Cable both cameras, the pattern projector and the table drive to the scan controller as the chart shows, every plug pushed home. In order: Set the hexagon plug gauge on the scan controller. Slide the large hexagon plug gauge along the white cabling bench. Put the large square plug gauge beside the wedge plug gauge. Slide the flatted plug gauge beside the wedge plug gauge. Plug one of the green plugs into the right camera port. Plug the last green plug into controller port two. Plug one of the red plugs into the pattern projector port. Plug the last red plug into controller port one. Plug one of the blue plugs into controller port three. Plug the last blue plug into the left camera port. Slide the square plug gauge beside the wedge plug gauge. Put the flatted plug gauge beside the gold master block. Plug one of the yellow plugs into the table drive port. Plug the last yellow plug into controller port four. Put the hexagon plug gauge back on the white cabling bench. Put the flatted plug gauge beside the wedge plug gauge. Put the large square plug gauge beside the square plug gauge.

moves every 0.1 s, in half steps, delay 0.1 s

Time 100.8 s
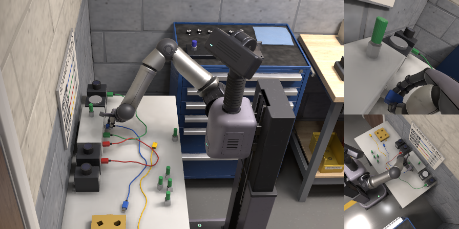C540 R442810603463593500497499600014t511525604i520551606m506552605r492536547e501720615

R478500491500508502500t505524490i498486494
R474500490500506502500t506523491m499489495
R472500490500504502500t506522492
R472500490t508524491
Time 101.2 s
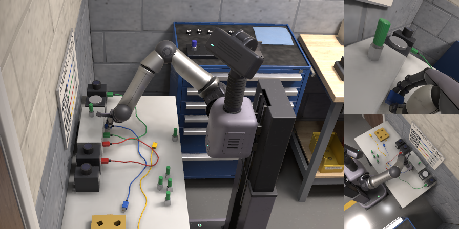C540 R440810603463593502503499600014t509526604i520551606m506553605r492536547e499722613

R483500495t509526490i497484494m498487494
R493498497500494502500t507527489i497485494
R500498500500490502500m499487494
R502498500
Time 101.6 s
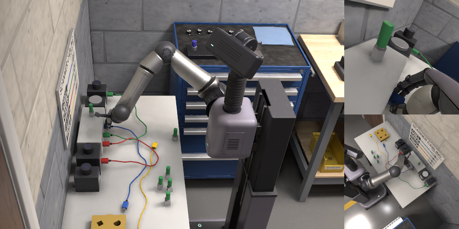C540 R439810603463593502502499600014t508526604i519551606m504553605r492536547e498722613

R502498498498494500500t507528488i499484494
R500498498t507529488
hold
Rt505528488
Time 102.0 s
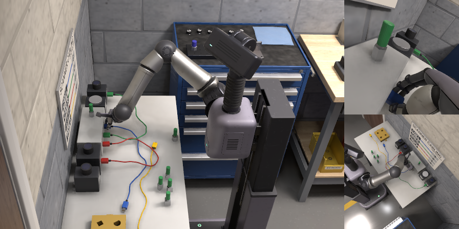C540 R440810603463593500498499600014t509525604i521551606m505553605r492536547e499721614

Rt504522492i497488496m499491496
Rt501508498i499496499m500497499
Rt500499500i500501500m500501500
Rt500498500i501502500m500502500
Rt500497500i500503500m500503500
Rt501496500i500504500m500504500
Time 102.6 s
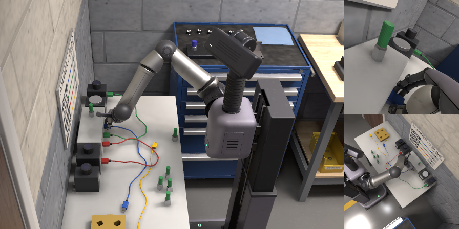C540 R439810603463593500498500600019t509523604i521554606m505555605r492536547e499721614

Rt502492500i500510499m500509500r500499504
Rt503494500i500508499m500506500r500498505
Rm500504500r500498506
Rt502499500m500501500r500499505
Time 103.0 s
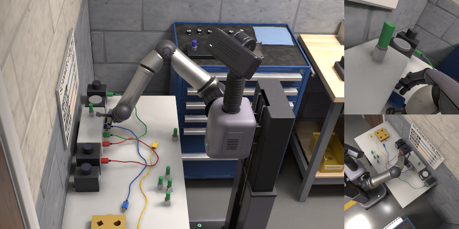C540 R439810603463593500498500600033t511516604i521562605m505562605r492534551e500721614

Ri499500500
hold
R502494498
R502480498
R503466495
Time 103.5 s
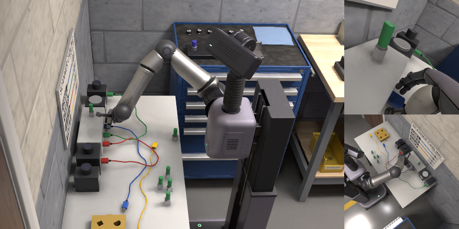C540 R439810603463593500498500600034t512516604i520563605m505562605r492534555e500721614

R516460483502494500500
R527464465502486500500
R539470437500474500500
R541476415500464500500
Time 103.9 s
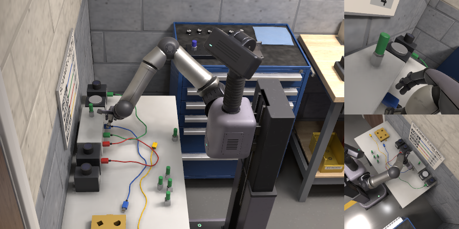C540 R441804600463593499495499600034t512516604i520563605m505562605r492534555e503717615

R542482396500458500500
R541486388502456498500
R541490384500456498500
R539492385500456498500
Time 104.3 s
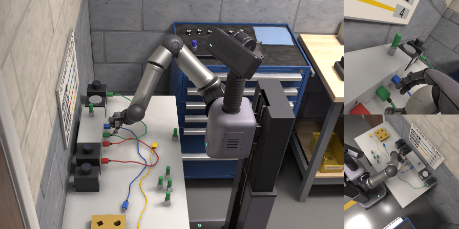C540 R449801583465593490471499596034t512516604i520563605m505562605r492534555e505713610

R537494385500456498500
R534496383500456500500
R534498381500456500500
R532498382500456498500
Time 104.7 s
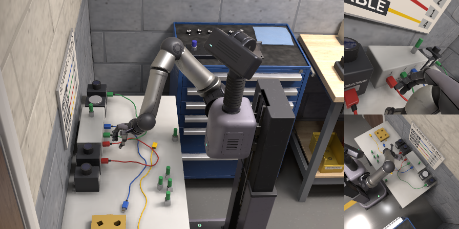C540 R456800562469593482446499584034t512516604i520563605m505562605r492534555e505711602

R530498382500456498500
R530498382500456498500
R530500382500456500500
R528502382498456498500
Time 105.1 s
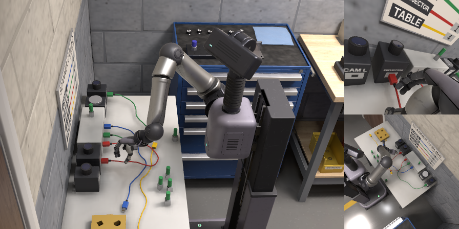C540 R461800540476594475425499566034t512516604i520563605m505562605r492534555e505712592

R526502384498456498500
R523504391498456498500
R520506410500460500500
R516508433500466500500
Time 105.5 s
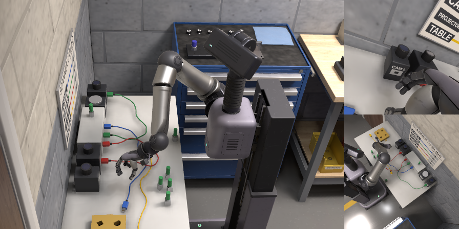C540 R466800519485594469410500543034t512516604i520563605m505562605r492534555e503715582

R510506460
R503502483498490500500
hold
hold
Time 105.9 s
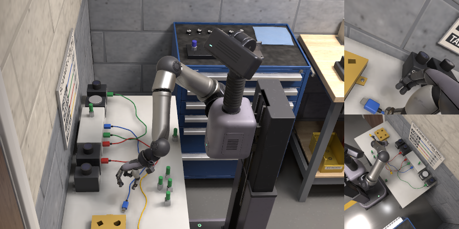C540 R468801510490594467404500529034t512516604i520563605m505562605r492534555e502717579

hold
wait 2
R500500502
hold
R500500502
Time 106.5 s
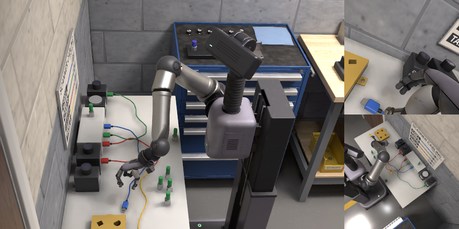C540 R468801510490594466404500529034t512516604i520563605m505562605r492534555e502717579

hold
hold
R495518483500492500500
R491538467500484500500
R490566463500480500500
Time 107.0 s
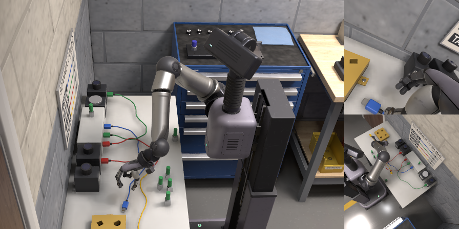C540 R468803509491594466403500526034t512516604i520563605m505562605r492534555e502717579

R493582471500484500500
R498580484500490500500
R501564492e480546479
R502536498e485530492
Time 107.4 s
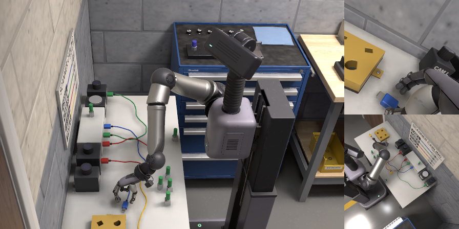C540 R467817504494594466401500517034t512516604i520563605m505562605r492534555e498726572

hold
hold
R502502500t500504500i500497500m500496500
Rt500512500i500489500m500489500
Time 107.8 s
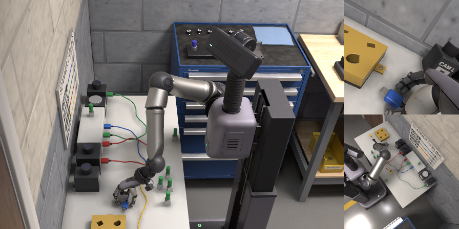C540 R467820504494594465401500517034t512516604i520563605m506562605r492534555e496730571

Rm500488500
Rt500506500i500494500m500495500
Rt501507498i500498499m499498499
Rt502519493i499493497m499493496r500500498
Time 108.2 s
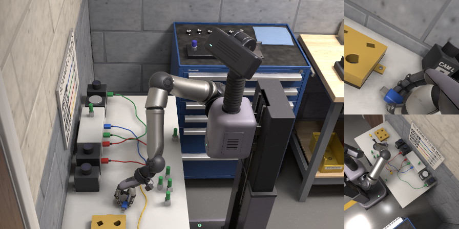C540 R466820504494594465401500517018t512524605i520554605m506554605r492534555e496730571

Rt504529487i498487495m499487494
Ri498486495r500500497
R502498500t503528487i498485495m499485494
R502490500i498484495r500500498
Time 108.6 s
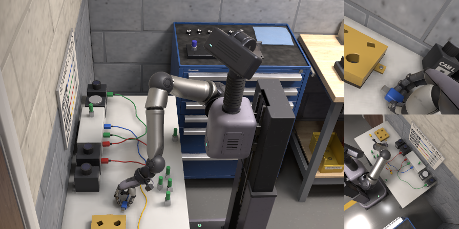C540 R466820504494594466401500517014t513527604i520554605m506554604r492534553e496730571

R502478502500502500500r500500498
R505464503500510500500t502521491i499488496m499489495r500500498
R509454505500522500500t502519493i499490497m500490496r500500498
R510446511500534500500r500500498
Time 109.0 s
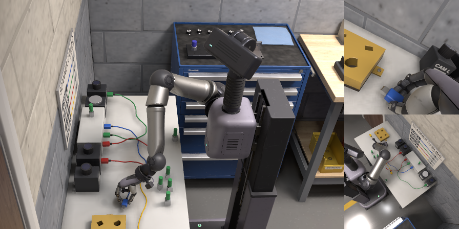C540 R467816505493594466402500521014t512527604i520554605m505553605r492534550e497728572

R508440515500540500500r500501498
R503440522500544500500
R494442525500546500500t502523491i498488496m499489495
R484450529502546500500t503526489i498487495m499487494r500501499
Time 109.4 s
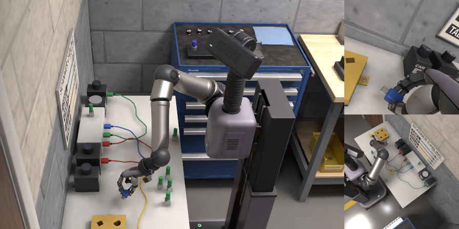C540 R468806508485594468410500544015t512526604i520554605m506553605r492535548e500722572

R476460530502546500500t503524490m499488495
R472474529502546500500t502520493i498490497m499490496
R472486527500546500500r499501499
R473500524500546502500
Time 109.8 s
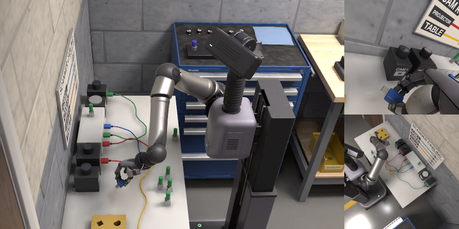C540 R463799513477594475427500568015t512526604i520553605m506553605r492535547e502720572

R477514524500546502500t502520492
R484528527500546500500
R491536530500546500500e476544492
R496540537502544500500e473546496
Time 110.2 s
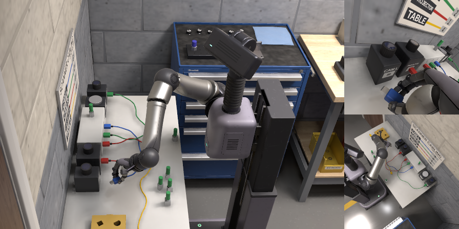C540 R459802518470594482449500586015t512526604i519554605m506554605r491536547e501724569

R498538541502544500500
R496532539500546500500
R497526531500546502500
R491518522500540502500
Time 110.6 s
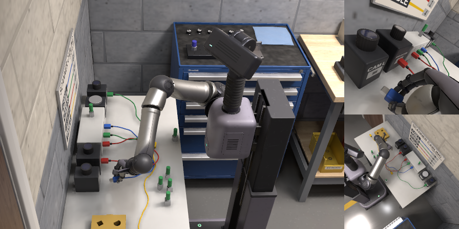C540 R458809525466594491476500597015t512527604i519554605m506554605r491536547e497731568

R490512512500532500500
R493506505500520500500
hold
hold
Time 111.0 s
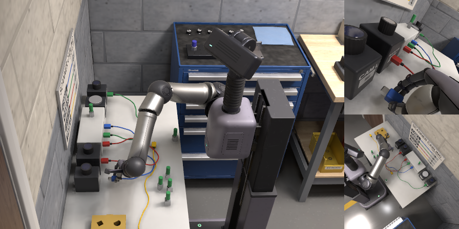C540 R456811528465594498494500600015t512527604i519554605m506554605r491536547e495736566

hold
R488498500502498500500
R477496497504498499500
R469496497506498499500
R469496495e494524491
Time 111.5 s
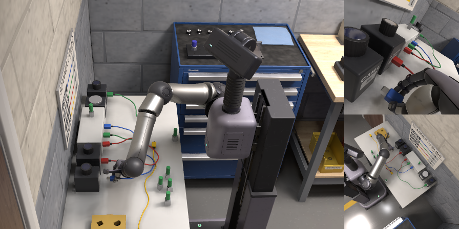C540 R454811528465594499494499600015t512527604i519554605m506554605r491536547e495737566

R473498496504498499500e492526499
R478498499e492522501
R480500499e494518501
R484498499e498510498
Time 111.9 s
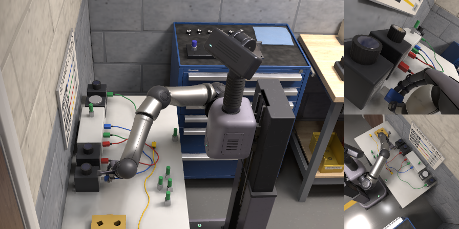C540 R449811527466594501493496600015t512527604i519554605m506554605r491536547e494741565

R490498500
hold
Rt503521492i499489496m499489495
Rt503523490i499487495m499487494
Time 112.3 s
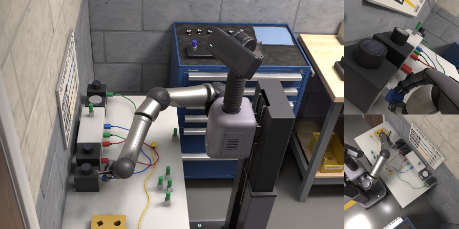C540 R447810527466594501493496600015t511527604i519554605m506554605r491536547e494742564

Rt504526488i499486494m499486493
R498500498t504528487i499486494m499485493
R491500497498504500500
R485500496498508500500i498486495
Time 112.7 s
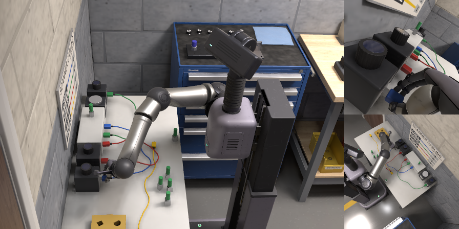C540 R447811527466594501493496600014t511527604i520553605m505553605r491536547e494743564

R481500493500510502500
R477500494500510502500
R477500494
R473502494498504500500t507527488
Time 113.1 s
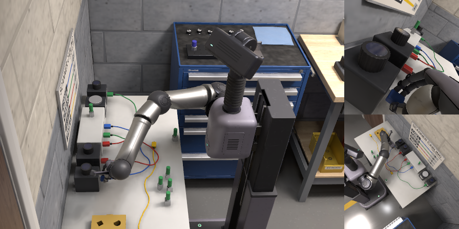C540 R445810527466594503498496600014t509527603i520554605m504554605r491536547e494746562

hold
R481502497500498502500t507528487m501485494
R494500499500494502500
R500500502500490502500
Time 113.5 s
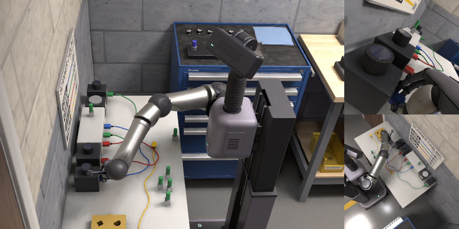C540 R444810526467594503500496600014t508528603i520554605m503555605r491536547e495747561

R500500502
hold
hold
hold
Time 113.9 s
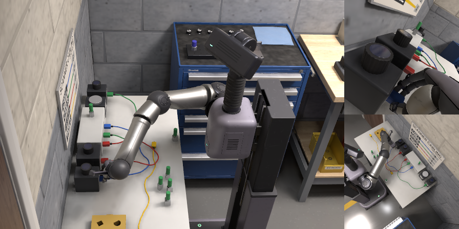C540 R444811527466594502496496600015t510527604i520554605m504554605r491536547e494745563

Rt503515495i499493498m500493497
Rt499500500i500499500m500499500
Rt500499500i500502500m500501500
Rt500498500i500503500m500503500
Rt501497500i500504500m500504500
Rt502491500i500508500m500508500r500499502
R502498500t503491500m501506500r501498505
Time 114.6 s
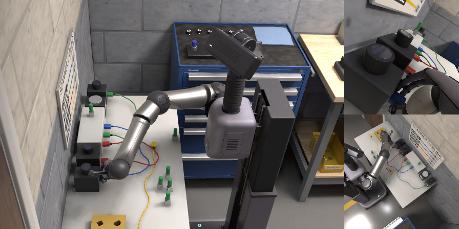C540 R443811527466594502496496600021t509524604i520557605m504558605r491536547e494745563

Rt502494500i500506500r501498506
Ri500502500r501498505
Rr500500504
Rt501500501i500499500r500500503
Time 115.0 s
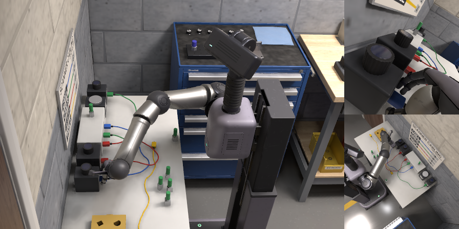C540 R444811527466594502496496600035t512516604i520564605m505563605r492534553e494745563

R502498500
R502488500
R502472500
R507464503500504500500
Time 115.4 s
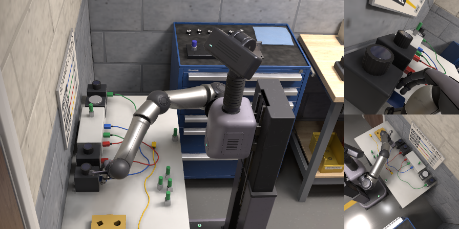C540 R444810526466594502496496600034t512516605i520563605m505563605r492534555e494745563

R517466507500510500500
R527474514500522500500
R534476523498534500500
R541482532498542500500
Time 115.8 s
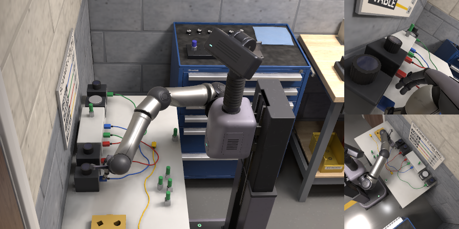C540 R447804528466594505504497600034t512516605i520563605m505563605r492534555e495741564

R547484539500544500500
R550486545500546500500
R550488547500546500500
R548490549500546500500
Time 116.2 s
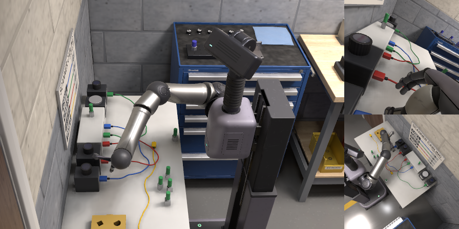C540 R455801536468594513532498595034t512516605i520563605m505563605r492534555e494738568

R549492551500546500500e494478541
R547494551498546500500e502468536
R547496551498546500500e504466538
R547496551498546498500e503470542
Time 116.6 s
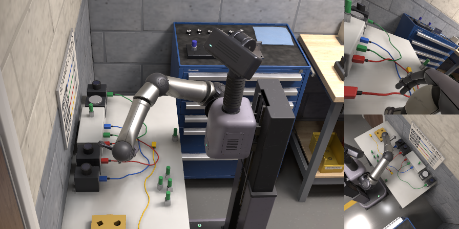C540 R463800545472594521557499582034t513516605i520563605m505563605r492534555e493734575

R547496553500546498500e498478551
R545496554500546498500
R545498554500546500500
R545498552500546500500
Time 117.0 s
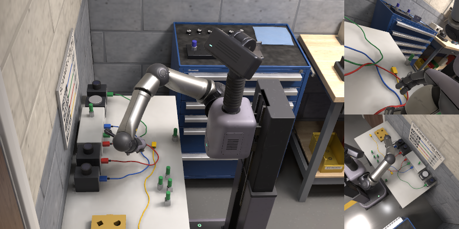C540 R472800555480594527578499563034t513516605i520563605m505563605r492534555e493729584

R545498552500546500500
R543500554498546500500
R543500556498546500500e506494576
R543502554498544498500
